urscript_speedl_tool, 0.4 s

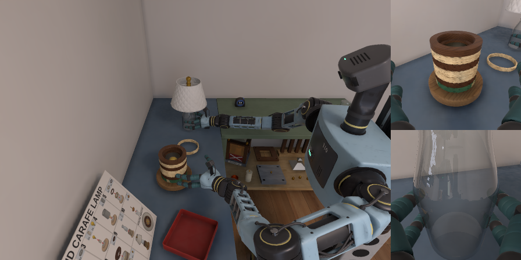R -42 749 1178, -94 15 30, 30 0 95, 77, tips 18 -46 131, 19 47 132, -19 47 132, -19 -46 132. L -15 662 671, -68 18 72, 73 0 69, 112, tips 19 80 123, 19 -79 123, -19 -79 123, -19 79 123. Base. Camera 1559, 0 57 82, 100 1 0

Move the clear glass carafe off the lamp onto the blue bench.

speedl(in_tool([-0.024, 0.000, 0.003, 0.00, 0.00, 0.00]), a=5) # right
rq_move(114) # right
set_thumb([0.000, -0.040, 0.011]) # right
set_index([0.000, 0.057, 0.027]) # right
set_middle([0.000, 0.057, 0.028]) # right
set_ring([0.000, -0.058, 0.026]) # right
speedl(in_tool([0.000, 0.000, 0.000, 0.00, 0.00, 0.00]), a=5) # left
rq_move(0) # left
set_thumb([0.000, 0.000, 0.000]) # left
set_index([0.000, 0.000, 0.000]) # left
set_middle([0.000, 0.000, 0.000]) # left
set_ring([0.000, 0.000, 0.000]) # left
set_base([0.000, 0.000, 0.000])
